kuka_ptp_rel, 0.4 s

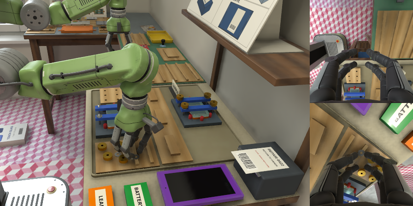R joints 15 -14 70 48 131 137 -103, 483 -291 37, -4 5 -100, -79 -61 0, 13, tips 18 -15 147, 18 15 146, -18 15 147, -18 -15 147. L joints 3 -15 83 47 117 152 -68, 500 217 121, 0 0 -100, 100 -4 0, 21, tips 19 19 147, 18 -18 146, -18 -18 146, -18 18 146. Torso joints 688. Base. Camera 409 -824 512, 21 83 -52, 98 -21 5

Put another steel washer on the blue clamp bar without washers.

R: PTP_REL {A1 -0.05, A2 0.22, A3 -0.82, A4 0.05, A5 0.40, A6 -0.86, A7 0.31}
R: GRIP(13.8)
